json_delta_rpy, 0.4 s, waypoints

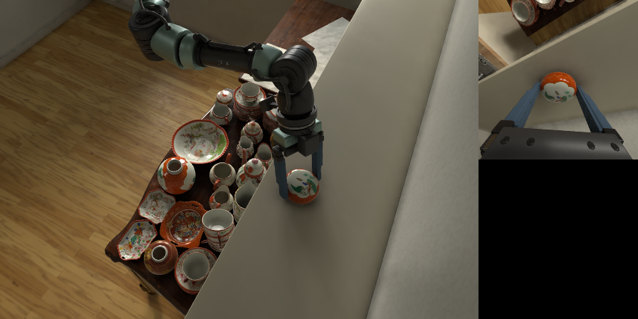R 625 -306 609, 32 -20 -92, 52 85 0, 71. Camera 641 -655 1191, -22 49 -84, 89 46 4

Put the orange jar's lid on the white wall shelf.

{"arm": {"position": {"x": -0.7, "y": -0.2, "z": -10.3}, "grip": 0.74}}
